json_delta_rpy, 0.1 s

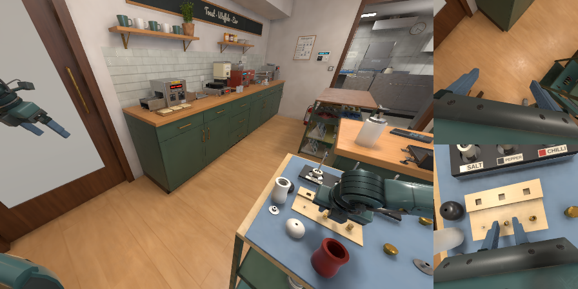R 467 -263 901, 42 -20 -88, -43 -90 1, 28. L 444 695 1084, 39 0 -92, 3 -100 1, 110. Base. Camera 117 19 1311, 84 18 -51, 21 -98 0

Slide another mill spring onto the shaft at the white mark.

{"right": {"position": {"x": 0.1, "y": -0.2, "z": -4.0}}}
